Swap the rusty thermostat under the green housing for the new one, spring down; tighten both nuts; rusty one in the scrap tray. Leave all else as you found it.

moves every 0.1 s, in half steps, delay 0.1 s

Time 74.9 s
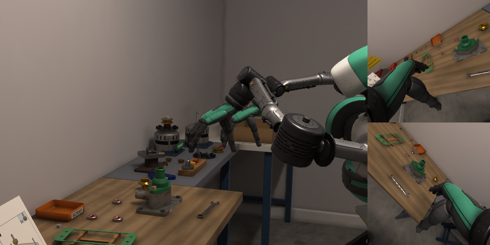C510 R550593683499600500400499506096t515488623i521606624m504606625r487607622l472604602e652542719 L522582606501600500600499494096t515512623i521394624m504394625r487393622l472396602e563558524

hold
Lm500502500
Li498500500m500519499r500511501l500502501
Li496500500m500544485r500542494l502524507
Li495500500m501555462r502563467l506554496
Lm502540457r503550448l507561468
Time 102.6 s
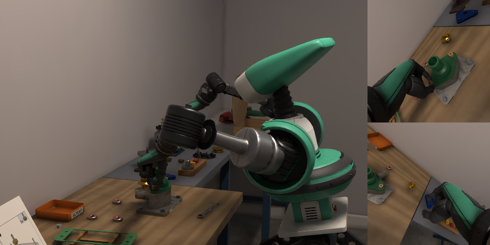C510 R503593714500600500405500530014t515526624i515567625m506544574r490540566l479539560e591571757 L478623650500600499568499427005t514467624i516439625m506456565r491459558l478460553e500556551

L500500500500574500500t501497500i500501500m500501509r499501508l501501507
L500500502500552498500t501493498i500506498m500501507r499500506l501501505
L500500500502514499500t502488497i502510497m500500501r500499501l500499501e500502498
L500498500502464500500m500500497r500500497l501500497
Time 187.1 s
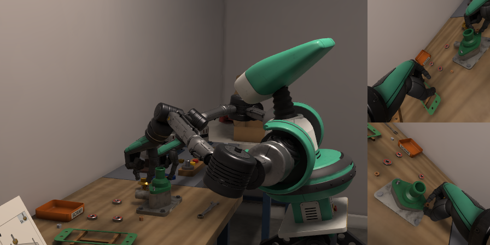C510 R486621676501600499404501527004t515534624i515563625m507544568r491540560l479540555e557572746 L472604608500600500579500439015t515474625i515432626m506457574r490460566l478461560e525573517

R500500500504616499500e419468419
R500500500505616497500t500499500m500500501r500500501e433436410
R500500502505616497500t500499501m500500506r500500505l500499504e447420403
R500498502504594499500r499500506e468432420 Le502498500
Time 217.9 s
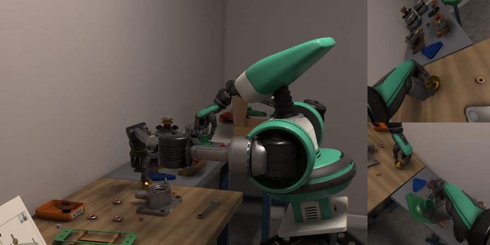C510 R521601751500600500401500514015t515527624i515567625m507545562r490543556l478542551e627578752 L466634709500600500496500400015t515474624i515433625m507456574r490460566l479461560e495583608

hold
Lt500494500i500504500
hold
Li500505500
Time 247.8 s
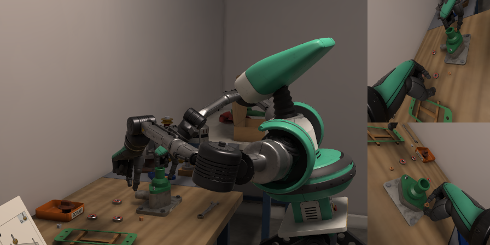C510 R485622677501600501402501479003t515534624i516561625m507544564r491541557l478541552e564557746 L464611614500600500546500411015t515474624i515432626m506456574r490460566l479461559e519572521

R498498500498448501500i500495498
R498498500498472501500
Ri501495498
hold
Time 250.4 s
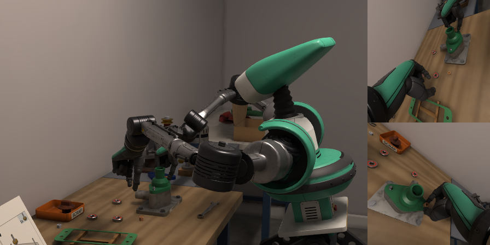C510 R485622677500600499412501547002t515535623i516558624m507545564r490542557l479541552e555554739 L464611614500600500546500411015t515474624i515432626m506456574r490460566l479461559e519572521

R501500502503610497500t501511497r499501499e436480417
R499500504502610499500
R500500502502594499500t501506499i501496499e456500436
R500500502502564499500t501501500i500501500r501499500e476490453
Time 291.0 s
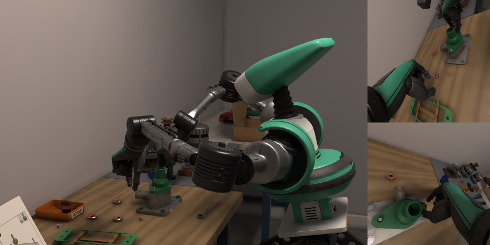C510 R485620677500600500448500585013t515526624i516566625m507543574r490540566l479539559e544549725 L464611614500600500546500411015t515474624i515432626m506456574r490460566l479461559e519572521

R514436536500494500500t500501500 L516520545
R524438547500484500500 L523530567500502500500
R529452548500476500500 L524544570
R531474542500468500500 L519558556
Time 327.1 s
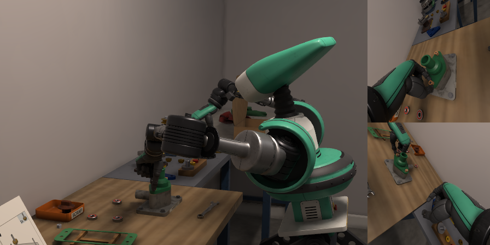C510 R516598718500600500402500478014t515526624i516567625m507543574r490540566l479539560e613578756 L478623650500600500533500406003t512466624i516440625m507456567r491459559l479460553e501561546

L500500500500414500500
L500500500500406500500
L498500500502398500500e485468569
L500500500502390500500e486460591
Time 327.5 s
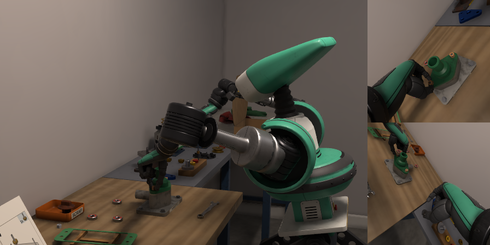C510 R516598718500600500402500478014t515526624i516567625m507543574r490540566l479539560e613578756 L478624650500600500582500443005t513467624i516439625m507456567r491459559l479460554e500555551

L500500500500386500500i500501499
L502500500500384498500e489478613
L502500500500384498500
L502500500500386500500e497502606
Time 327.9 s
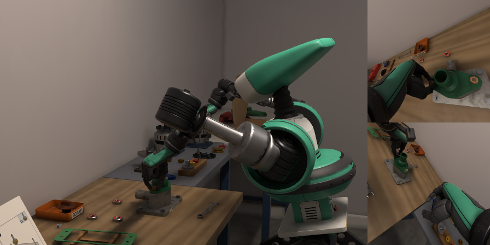C510 R516598718500600500402500478014t515526624i516567625m507543574r490540566l479539560e613578756 L478624650500600501597500522004t512467623i516440624m507456567r491459559l479460554e497549571

L502500500500400500500t503499500i499498501m499501507r500500507l500501506
L502500500500430498500t503494499i500502500m499501506r500500505l500500505
L500502500499482498500t503489497i501508498m500500501r499499501l500499501
L500500500499550498500t502489497m500500497r499500497l501499497e503488470
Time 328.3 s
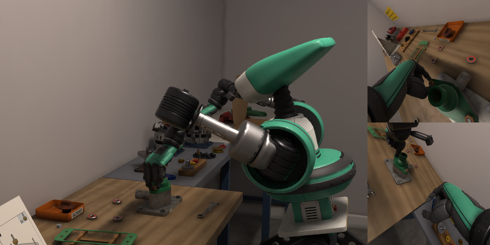C510 R516598718500600500402500478014t515526624i516567625m507543574r490540566l479539560e613578756 L478624650499600500567500574003t514466624i516440624m506457572r491459564l478461558e496550587

L498500500500596500500t502489497i501508497r500500497
L500500498500612500500m500500497r500500497l501499498
L500500500498614500500m500500497l500499498e506502399
L500500500498616500500m500500497r500499497l500500498
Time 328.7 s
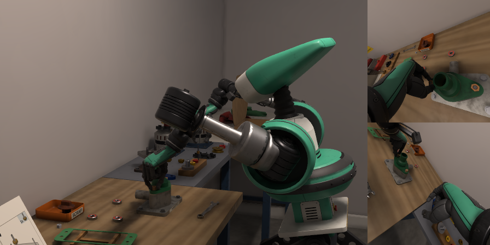C510 R516598718500600500402500478014t515526624i516567625m507543574r490540566l479539560e613578756 L478624650500600500596500527001t515465623i516441624m506457569r490459560l479460555e497549575

L500500500500614500500m500500497l500500498e514526390
L500500500502612500500
L500500500500606500500i502509497m500499498r500499498l500499498
L500498500500596500500e514528444
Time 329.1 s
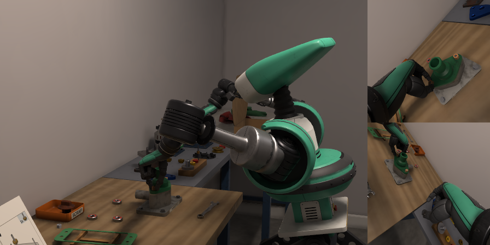C510 R516598718500600500402500478014t515526624i516567625m507543574r490540566l479539560e613578756 L478624650501600499579499439000t515464623i516440624m507457565r490458557l478459552e500554554

L500500500502586500500
L500498502502572500500t500495499i500505499
L500498502500554500500t501500500i499500500m500501501r500500501l500500501
L500500500500514500500t501500500i499499500
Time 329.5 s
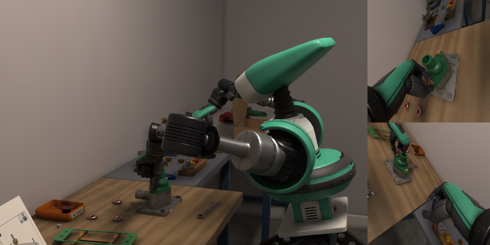C510 R516598718500600500402500478014t515526624i516567625m507543574r490540566l479539560e613578756 L478623650501600500533500406002t514465624i516440624m507456564r490458556l478459551e501560546

L502500500500464500500
L502500499500430502500
L502500500500414502500
L500500500502406500500
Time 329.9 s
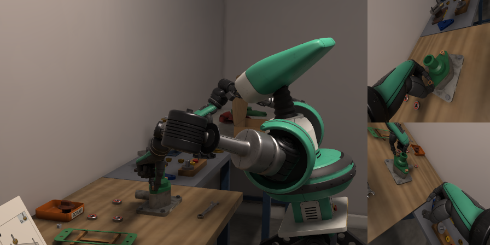C510 R516598718500600500402500478014t515526624i516567625m507543574r490540566l479539560e613578756 L478624650501600500558499419003t515465624i516439624m507457565r490458557l478459552e501558547

L498500500502398500500t500499499e485468569
L498500500500390500500i501502499
L500500502500386500500t500498499e485466605
L500500502500386500500
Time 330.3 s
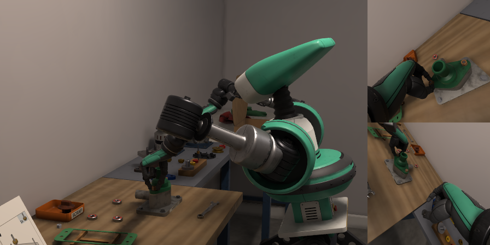C510 R516598718500600500402500478014t515526624i516567625m507543574r490540566l479539560e613579756 L478624650501600500598499481004t514466623i516439624m507457565r490458557l478459552e498552560

L500500502500384500500t502501500i499496501m500500508r500502507l501502506e494488612
L502500500500384500500t502497500i500499501m500500509r500502508l501502507
L502500500500400500500t502492498i500504499m500499504r500501504l501501503
L502500500499432498500t502490498i501508498m500500497r500499498l500499498e503504556
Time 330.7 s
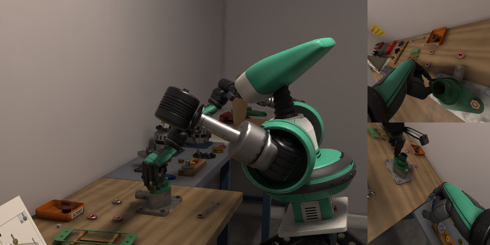C510 R516598718500600500402500478014t515526624i516567625m507543574r490540566l479539560e613578756 L478623650499600501581500559005t514467624i516438625m507457572r490460564l479461558e496550581

L500500498499482498500t502490497i501508498m500500497r500500497l501500498
L499500498498548500500t502490497i501508498m500500497r500500497l500500498e507480471
L499500498500594500500t501493498i500504499m500500497r499500497l500499498
L499500498498612500500t501495499i500502499m500500497l500499498e504492408
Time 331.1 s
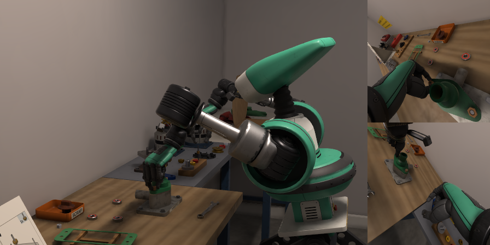C510 R516598718500600500402500478014t515526624i516567625m507543574r490540566l479539560e613578756 L478624650500600500584500555002t515465623i516441624m507456568r490459560l479460555e497549585

L500500500498616500500t500493498i501504499m500500497r500499497l500499498
L500500500500616500500t499491497i501506498m500500497l500499498e508518389
L500500498500616500500t498490497i501507498m500499498r500499498l500499498
L499500498500614500500t498489497i501508498m500499498r500499499e517534397
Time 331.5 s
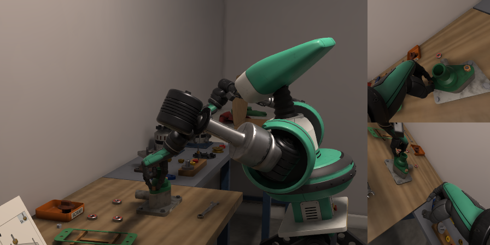C510 R516598718500600500402500478014t515526624i516567625m507543574r490540566l479539560e613578756 L478624650501600500597499475002t517465624i516440624m507456564r490459557l478458552e498549565

L499500498500608500500t499490497i501508497
L498500500500596500500i502510497r500499499
L500500502502588500500
L500500502502572500500t498495499i501505499e500526482
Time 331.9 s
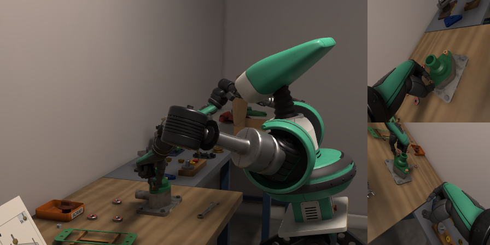C510 R516598718500600500402500478014t515526624i516567625m507543574r490540566l479539560e613578756 L478624650500600499555499416001t518463624i516439625m507455563r490458556l478458551e501556548

L498500500502552500500t499500500i499500500r500501500
L496500499502532500500t499501500i499498500
hold
L496500499500504498500i500499500
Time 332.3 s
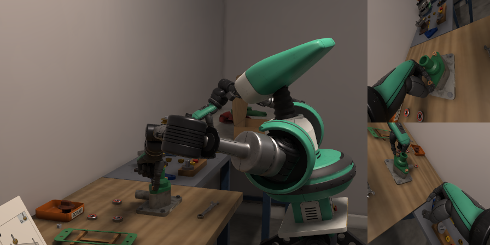C510 R516598718500600500402500478014t515526624i516567625m507543574r490540566l479539560e613579756 L478623650500600500524500403003t518466624i516439625m507455563r490458556l478458551e501561546

hold
hold
Lt500498499
L500500500500492500500
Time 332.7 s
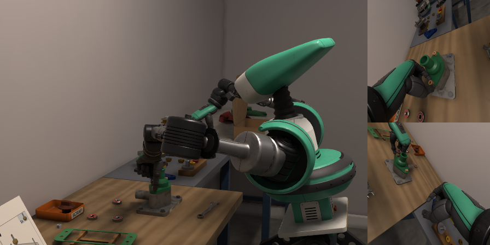C510 R516598718500600500402500478014t515526624i516567625m507543574r490540566l479539560e613579756 L478623650500600500523500403004t517466624i516439625m507455563r490458556l478458551e501562545

L500498500500480500500t500497499
L502498500500460500500
L500500500500438500500e501480513
L502500500500422500500t500497499e489502518
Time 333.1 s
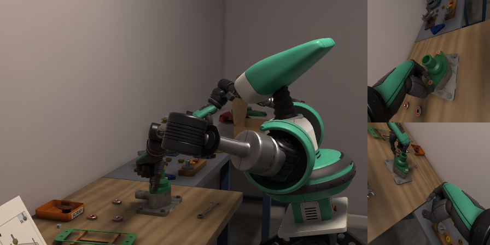C510 R516598718500600500402500478014t515526624i516567625m507543574r490540566l479539560e613579756 L478624650501600500543500410004t517466624i516438625m507455563r490458556l478458551e501559546

L500500502500408500500t500497499
L500500502502396500500t500497499
L500500502502392500500e480470584
L500500502500390500500
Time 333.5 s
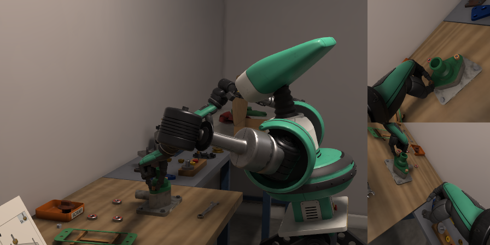C510 R516598718500600500402500478014t515526624i516567625m507543574r490540566l479539560e613578756 L478624650501600500586499449003t516465623i516438625m507455563r490458556l478458551e498558553

L500500502500390500500e486476610
L500500502500394500500t500502501i499497501m499501511r500501510l501503508e495474606
L500500500498418500500t500498500i500502500r500501509
L500500498498452500500t500493498i501507498m500500506r500500505l501501504
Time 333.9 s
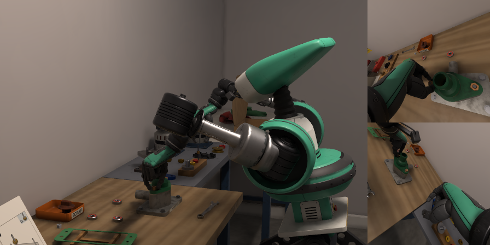C510 R516598718500600500402500478014t515526624i516567625m507543574r490540566l479539560e613578756 L478623650500600501595500532005t515467624i515437625m506457569r490460561l479460556e495552574

L500500498498508500500t501488496i502512496m500500497r500500497l500499498e501496494
L500500498498560500500t501492498i501507498m500500497r500500497l501500497e504496448
L500498498498588500500i501505499m500500497r500500497l500500498
L500498498498594500500t499491497i501506498m500500497r500500497l500499498e510510410
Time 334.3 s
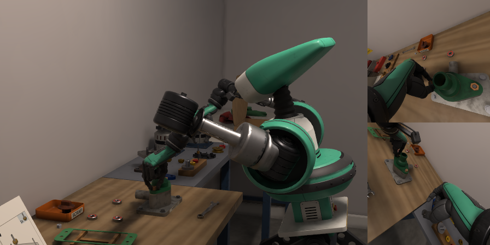C510 R516598718500600500402500478014t515526624i516567625m507543574r490540566l479539560e613578756 L478624650500600500599500516002t517465624i516440624m506457569r491460561l479460556e496552574

L500498500500594500500i502509497l500499498
L500500498500594500500t497490497m500500497r499499497l500499498
L499500496500594500500m500500497l500499498e517532422
L497500495500592500500r500499498l500499498
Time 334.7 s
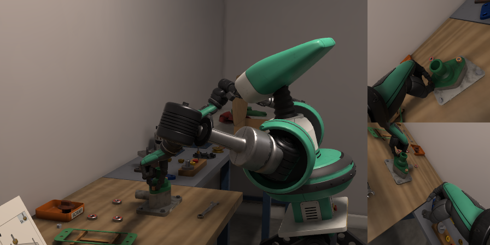C510 R516598718500600499402500478014t515526624i516567625m507543574r490540566l479539560e613578756 L478624651500600499587499450000t518464623i517441624m506456566r490459558l479459553e498556556

L497500497500590500500m500499498r500499498l500499498
L497500497500586500500t497492497r500499499
L498498500500570500500t499496499i500504499l501500500e502522482
L500498500502550499500t501500500i500501500m500501501r500501501l500501501
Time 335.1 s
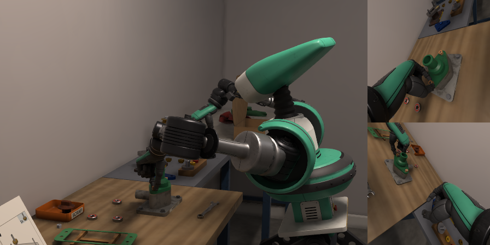C510 R516598718500600500402500478014t515526624i516567625m507543574r490540566l479539560e613578756 L478623650500600499541499409001t517464624i516440625m506456563r490458556l478458551e500562546

L500500500502528499500t500501500i501500500
Li501500500l500500501
L498500500500502500500
hold
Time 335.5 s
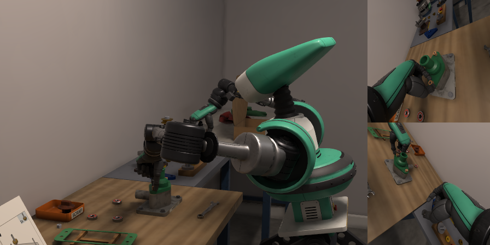C510 R516598718500600500402500478014t515526624i516567625m507543574r490540566l479539560e613578756 L478623650500600500524500403003t518466624i517439625m507457564r490459557l478459552e500564545

Li499501499
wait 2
L500498500500490500500
L500498500500476500500t499498500i500502500
L500500500500454500500e504474507
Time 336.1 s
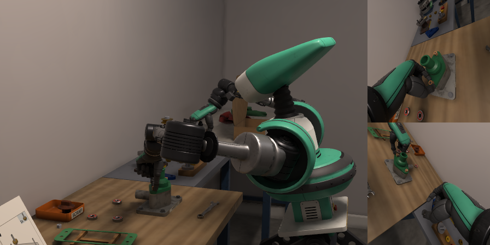C510 R516598718500600500402500478014t515526624i516567625m507543574r490540566l479539560e613578756 L478623650500600500529500404004t518466624i516439624m507457564r490459557l478459552e500564545

L502500500500432498500t499498499
L502498500500416500500i501502499
L500498500502410500500e491468547
L500500500502408500500
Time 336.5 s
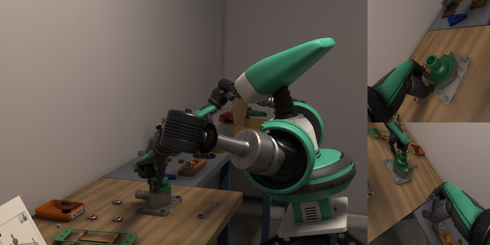C510 R516598718500600500402500478014t515526624i516567625m507543574r490540566l479539560e613578756 L478623650500600500572499430003t517466624i516440624m507457564r490459557l478459552e500558548

L500498500502408500500e486468577
L501500502500408500500t499500500i499497501m500500510r500501509l501502507
L500500502500408500500t499496499i499501500m500500508r500501507l501502506e489476590
L502500500500424498500t500491498i500505499m500499503r500500503l501501502
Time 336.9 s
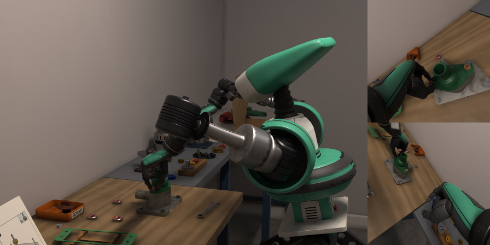C510 R516598718500600500402500478014t515526624i516567625m507543574r490540566l479539560e613578756 L478623650500600501599500490004t516467624i516438625m507457570r490460562l479460556e497552562

L502500500498446500500t500489497i501509497m500500497r500500497l500500498
L500500498498498500500r500500497
L500500500498562500500t501489497i501508498m500500497r500500497l500500498e505506444
L500498498499602498500m500500497r500500497l501499498
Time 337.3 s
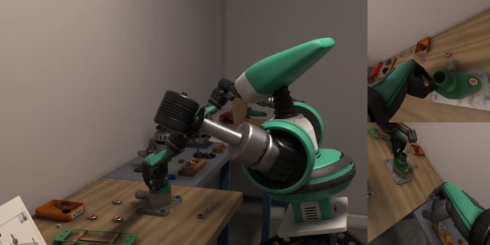C510 R516598718500600500402500478014t515526624i516567625m507543574r490540566l479539560e613578756 L478624650500600500600500509001t515465624i516441624m507457569r490460561l479460556e496551572

L500500498498614500500t501490497i501507498e517526397
L499500498500594500500t499496499i501504499m500501500r500500499
L499498498500564500500t497501500i500500499m500500502r500500502l500501501
L498500500502534500500t497501500
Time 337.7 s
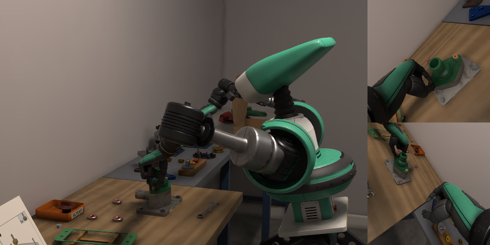C510 R516598718500600500402500478014t515526624i516567625m507543574r490540566l479539560e613578756 L478623650500600500582499442001t519465624i516440625m507457567r490460559l479460554e499555554

hold
Ll500500501
hold
hold
L500482498t499503499i500497500
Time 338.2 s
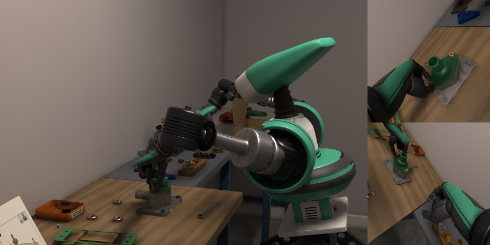C510 R516598718500600500402500478014t515526624i516567625m507543574r490540566l479539560e613578756 L478623650500600500576500435003t516466624i516440624m507457568r490460561l479460556e500557550

L499464498t499504499i500495500
L498448491498500500500i500496501
L496440483t500504501i499498501m500500502r500500502l500500502e519478482
L492434473t500503501i499498501
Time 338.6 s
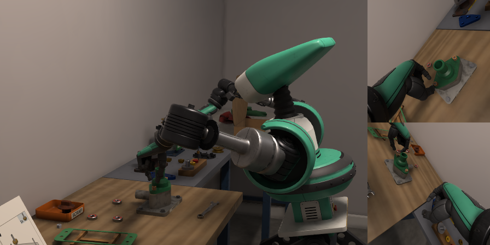C510 R516598718500600500402500478014t515526624i516567625m507543574r490540566l479539560e613578756 L477615649500600500576500434009t515470623i516435624m507457569r490460561l479460556e501556549

L491432469t500503501m499499503r500500502l500501502
L494444476m499500502r500500502l500500502
L496462485i500499500m500500502r500500502
L498480493m500500502r500500502
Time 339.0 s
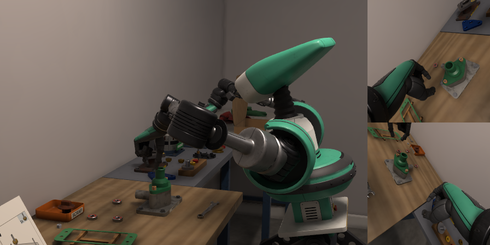C510 R516598718500600500402500478014t515526624i516567625m507543574r490540566l479539560e613578756 L476603644500600500575500434013t515473624i515433625m506457572r490460564l478461558e506553543

Lm500500502l501500501
L500500500
Lm500500501
hold
Lt500504501i499495502
Lt500516502i499482502
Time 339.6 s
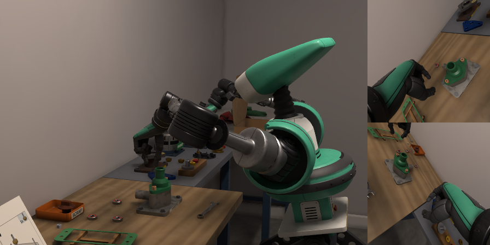C510 R516598718500600500402500478014t515526624i516567625m507543574r490540566l479539560e613578756 L476601643500600500576500434014t515473624i515432625m506457574r491460566l479461560e506553542

Lt500529501i500472501
Lt501531498i501472498
Lt501523496i501480496
Lt500512497
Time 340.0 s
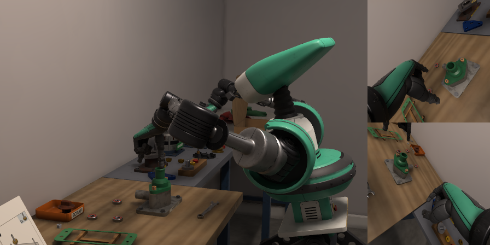C510 R516598718500600500402500478014t515526624i516567625m507543574r490540566l479539560e613578756 L476601643500600500576500434060t515504625i515401626m506457574r491460566l479461560e506553542

hold
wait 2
B500501500
B500509500
B500522500
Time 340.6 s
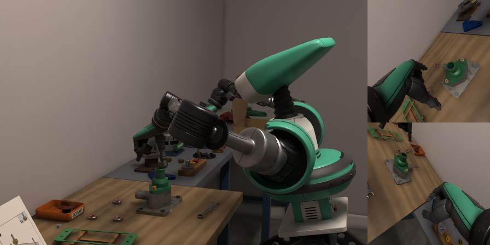C510 R516598718500600500402500478014t515526624i516567625m507543574r490540566l479539560e613578756 L476601643500600500575499434072t515512623i515395624m506457574r491460566l479461560e506553542

B500534500
B500536500
B500527501
B500512501
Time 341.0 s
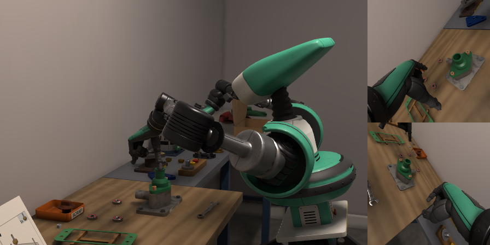C510 R512598706500600500402500478014t515526624i516567625m507543574r490540566l479539560e609578745 L472601632500600500576500434072t515512623i515395624m506457574r491460566l479461560e502553531

hold
hold
hold
hold
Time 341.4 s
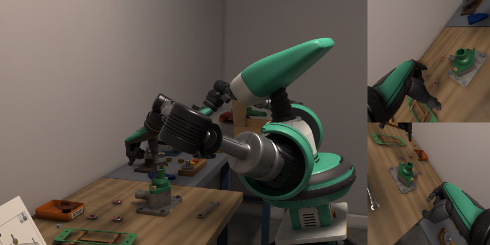C510 R512598705500600499402500478014t515526624i516567625m507543574r490540566l479539560e608578742 L471601630500600499576499434072t515512623i515395624m506457574r491460566l479461560e502553528

hold
hold
hold
hold
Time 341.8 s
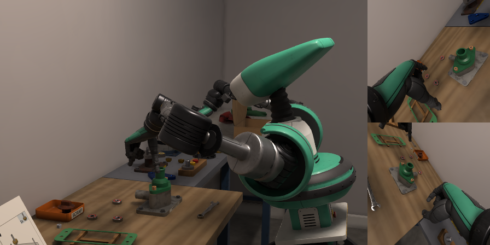C510 R511598703500600500402500478014t515526624i516567625m507543574r490540566l479539560e608578742 L471601628500600500576500435072t515512623i515395624m506457574r491460566l479461560e502553528

hold
L502500500i500501500
L516502512501496502500t500494501i500506501
L531502526503494503500t500489501i500511501
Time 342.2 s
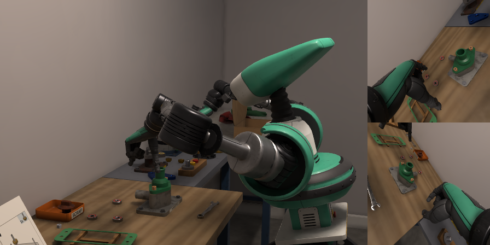C510 R511598704500600500402500478014t515526624i516567625m507543574r490540566l479539560e608578742 L471601629500600500576500435071t515512623i515396624m506457574r491460566l479461560e502553528

L542502537503490505500t500487501i500510500
L549504543503490505500t500489498i500507498
L551504545505488505500t500489492i499508490e493468548
L551506543505488505500t500487484i500511483e496466552
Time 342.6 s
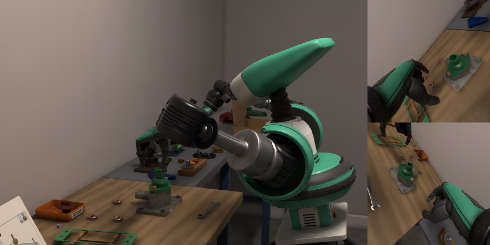C510 R511598704500600500402500478014t515526624i516567625m507543574r490540566l479539560e608578742 L478602635498600501579503439052t515500624i515409626m506457574r491460566l479461560e500549535

L552506539505488505500t501490485i501510484
L555506538503490505500t501490490i502509491
L556504534503490505500t500499498i500499501
L558504531503488503500t500496498i500502499m500500499r500500499l500500499
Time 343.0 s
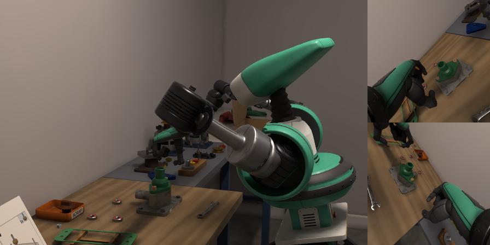C510 R511598704500600500402500478014t515526624i516567625m507543574r490540566l479539560e608578742 L489604645493600504584508447028t516483608i516424608m506457574r491460566l479461560e499543546

L561506527502488500500t500496499i500505499m500500501r500500501l500501500e510470562
L562506525502488500500t501495499i501502498m500500501l500500501
L563506521500488500500t500498500i500501500l500500501
L564504517500490500500i500502499m500500499r499500499l500500499
